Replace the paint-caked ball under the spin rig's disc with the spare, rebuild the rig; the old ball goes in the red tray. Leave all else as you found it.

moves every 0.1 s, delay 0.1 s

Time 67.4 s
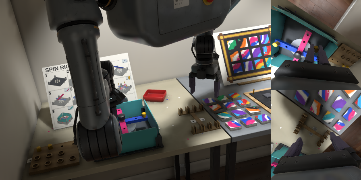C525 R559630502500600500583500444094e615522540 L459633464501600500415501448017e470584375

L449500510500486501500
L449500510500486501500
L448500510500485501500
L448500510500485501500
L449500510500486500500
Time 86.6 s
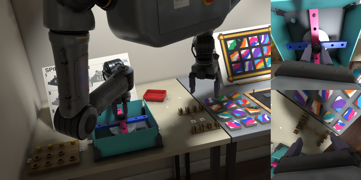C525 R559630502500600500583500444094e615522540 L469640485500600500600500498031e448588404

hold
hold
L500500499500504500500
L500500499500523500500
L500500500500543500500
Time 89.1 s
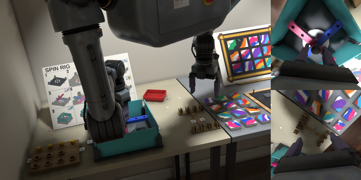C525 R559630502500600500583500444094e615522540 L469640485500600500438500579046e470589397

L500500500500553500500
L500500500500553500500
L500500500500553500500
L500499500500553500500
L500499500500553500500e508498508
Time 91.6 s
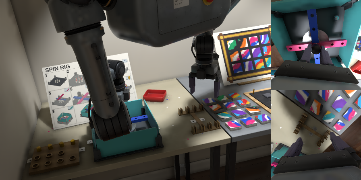C525 R559630502500600500583500444094e615522540 L469640485500600500499500600031e473589399

L501500500500447500500
L501500500499446500500
L501500500500447500500
L501500500500447500500
L501500500500446499500
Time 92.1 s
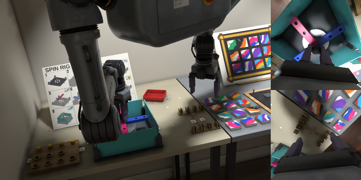C525 R559630502500600500583500444094e615522540 L469640485500600500414500551031e466589396

L501500500500446499500
L501500500500447500500
L501500500500447500500
L501500500500447499500
L501500500500447500500
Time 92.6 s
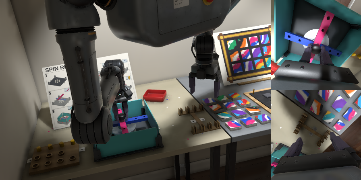C525 R559630502500600500583500444094e615522540 L469640485500600500412500453031e461589395

L501500500500447500500
L501500500500447500500
L501500500500446500500
L501500500501446500500
L501500500500447500500
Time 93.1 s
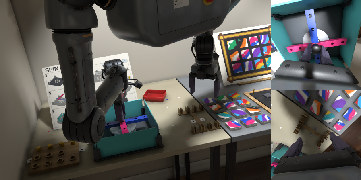C525 R559630502500600500583500444094e615522540 L469640485500600500495500400031e455589398

L501500500500447500500
L501500501501447500500
L501500501500447500500
L501500501500446500500
L501500501500446500500
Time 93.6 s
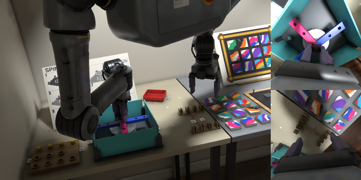C525 R559630502500600500583500444094e615522540 L469640485500600500583500444031e450589403

L501500501500451500515
L501500501500470500500
L501500501500490500500
hold
hold
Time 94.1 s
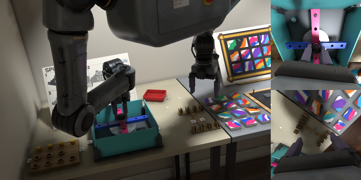C525 R559630502500600500583500444094e615522540 L469640485500600500600500500032e446588407

hold
L499500500500504501500
L499500500500523500500
L500500500500543500500
L501500499500552500500
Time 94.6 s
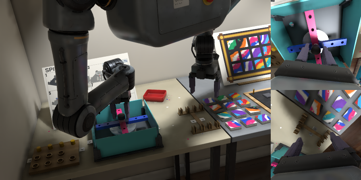C525 R559630502500600500583500444094e615522540 L469640486500600500597500475046e447588406

L500500500500554500500
L499500500500553500500
L500500500500553500500
L500500500500554499500
L500500500500553499500
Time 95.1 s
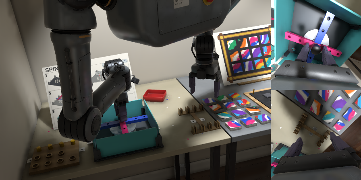C525 R559630502500600500583500444094e615522540 L469640485500600499529500404046e452589400

L500500500501553500500
L500500500501553500500
L500500500500553500500
L500500500500553500500
L500500500500553500500
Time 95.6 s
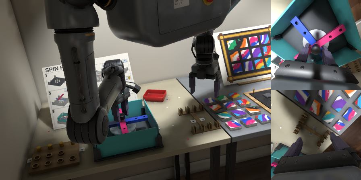C525 R559630502500600500583500444094e615522540 L469640485500600500433500426046e458589396

L500500500500553500500
L500500500500553500500
L500500500500553500500
L500500500500553500500
L500500500500553500500
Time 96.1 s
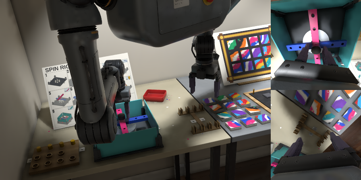C525 R559630502500600500583500444094e615522540 L469640485500600500402500518046e464589395

L500500500500553500500
L500500500500553500500
L500500500500553500500
L500500500500553500500
L500500500500554500500
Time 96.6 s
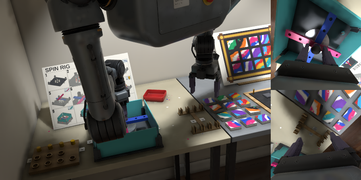C525 R559630502500600500583500444094e615522540 L469640485500600500465500594046e470589397

L500500500500553500500
L500500500500553500500
L500500500500553500500
L500500500500553500500
L500500500500550500460
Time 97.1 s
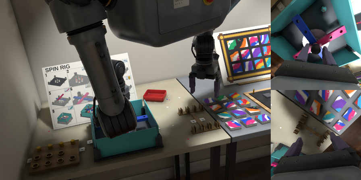C525 R559630502500600500583500444094e615522540 L469640485500600500562500579046e476588402

L500500501500531500460
L500500501500511500460
L500500500500502500460
hold
L501499500500500500500
hold
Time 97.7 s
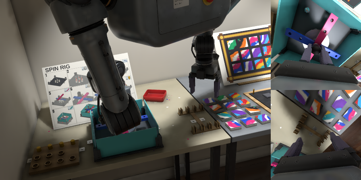C525 R559630502500600500583500444094e615522540 L469640485500600500587500549031e479588405

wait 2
L501499500500477500500
L501499500500454500500
L501499500500446500500
L501499500500446500500
L501499500500446500500
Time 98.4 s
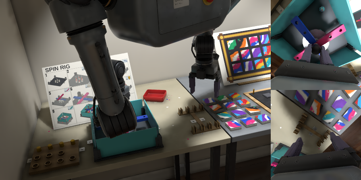C525 R559630502500600500583500444094e615522540 L469640485500600500549500587031e476588401

L501499500500446500500
L501499500500446500500
L501499500500446500500
L501499500500447500500
L501499500500447500500
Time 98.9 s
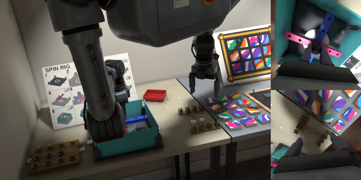C525 R559630502500600500583500444094e615522540 L469640485500600500450500587031e469589397

L501499500500447500500
L501499500500446500500
L501499500500446500500
L501499500500447500500
L501499500500447500500
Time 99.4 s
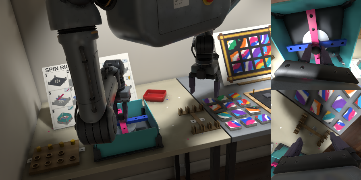C525 R559630502500600500583500444094e615522540 L469640485500600500400500502031e463589395

L501499500500447500500
L501499500500447500500
L501499500500446500500
L501499500500446500500
L501499500500447500500
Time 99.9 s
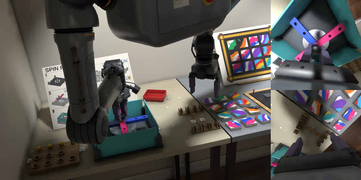C525 R559630502500600500583500444094e615522540 L469640485500600500447500415031e457589396

L501499500499447500500
L501499500500447500500
L501499500500447500500
L501499500500446499500
L501499500500446500500
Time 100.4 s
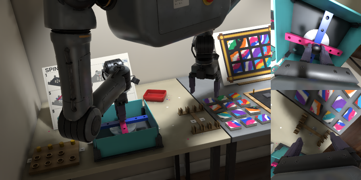C525 R559630502500600500583500444094e615522540 L469639485500600500544500410031e451589401

L501499500500447500500
L501499500500447500500
L501499500500450500515
L501499500500469500500
hold
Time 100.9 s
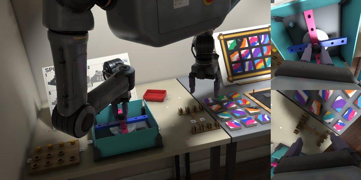C525 R559630502500600500583500444094e615522540 L469639485500600500600500490031e446588407

hold
hold
L499500501500500500500
L499500500500504500500
L500500500500523500500
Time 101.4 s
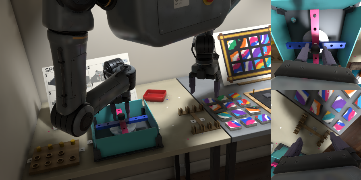C525 R559630502500600500583500444094e615522540 L469639485500600500600500499046e445588408

L500501500500543500500
L500500500500552500500
L500500500500554500500
L500500500500553500500
L500500500500553500500
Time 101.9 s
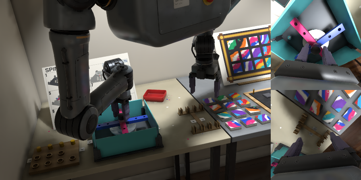C525 R559630502500600500583500444094e615522540 L469639486500600500572500431046e450589403

L500500500500553500500
L500500500500553500500
L500500500500553500500
L500500500500553500500
L500500500500553500500
